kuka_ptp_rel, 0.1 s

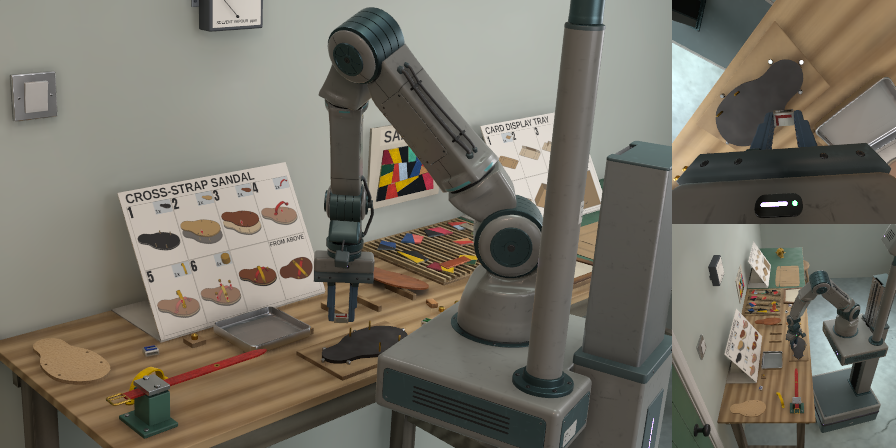R joints -26 36 -37 137 60 25 -7, 399 -38 77, 0 0 -100, 82 57 0, 27. Torso joints 553. Base. Camera -522 1420 837, 51 -80 -32, -83 -55 4

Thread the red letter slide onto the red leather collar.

PTP_REL {A1 -5.97, A2 1.56, A3 -1.99, A4 -1.13, A5 1.19, A6 1.88, A7 13.62}
GRIP(0.0)
